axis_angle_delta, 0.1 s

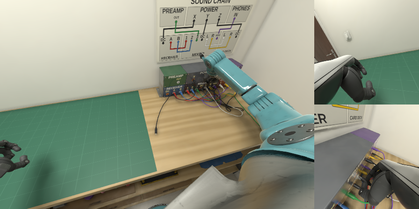R 492 -629 92, 40 4 -92, -31 -93 -18, 1, tips 21 36 106, 18 57 107, 6 46 62. L 525 242 119, 38 -28 -88, -90 -32 -29, 12, tips 17 -28 107, 17 -66 108, 6 -44 74. Base. Head -33 45. Camera 150 -44 509, 59 -39 -71, -55 -84 0

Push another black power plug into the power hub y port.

right position: 0.1 0.0 0.0; rotation: 0.17 0.75 0.64 2.0; gripper: 0.0; thumb: 0.1 0.7 -0.4; index: 0.1 -0.7 -0.4; middle: 0.0 0.0 0.0
left position: 0.0 0.0 0.0; gripper: 1.2; thumb: -0.1 0.0 0.0; index: 0.0 0.0 0.0; middle: 0.0 0.0 0.0
base: 0.0 0.0 0.0
head: -0.1 0.0
